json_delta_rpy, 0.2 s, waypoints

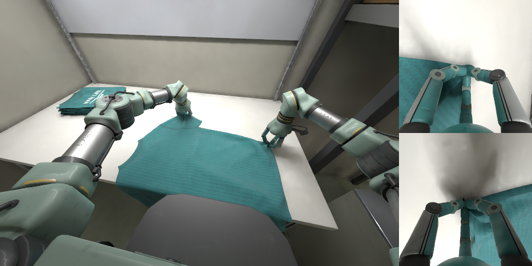R 590 -243 13, 0 0 -100, -71 71 0, 4, tips 0 -11 144, 8 5 144, -9 4 143. L 757 230 12, 49 7 -87, 85 15 50, 1, tips 0 10 144, 8 -1 142, -7 -2 143. Base. Camera 105 15 503, 70 14 -70, 19 -98 0

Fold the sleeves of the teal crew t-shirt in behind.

{"right": {"position": {"x": -0.2, "y": -0.3, "z": -4.1}, "rotation": {"roll": -0.1, "pitch": 0.1, "yaw": 0.0}, "grip": 0.07, "thumb": {"thumb_x": 0.0, "thumb_y": 19.9, "thumb_z": -12.4}, "index": {"index_x": -24.4, "index_y": -14.0, "index_z": -20.0}, "middle": {"middle_x": 24.4, "middle_y": -13.4, "middle_z": -18.9}}, "left": {"position": {"x": 0.4, "y": 0.7, "z": -3.3}, "rotation": {"roll": 0.1, "pitch": 0.2, "yaw": 0.1}, "grip": 0.12, "thumb": {"thumb_x": 0.0, "thumb_y": -19.6, "thumb_z": -12.9}, "index": {"index_x": -25.8, "index_y": 10.7, "index_z": -19.9}, "middle": {"middle_x": 26.0, "middle_y": 12.5, "middle_z": -20.5}}, "base": {"forward": -0.1, "left": 0.1, "turn_left": 0.0}}
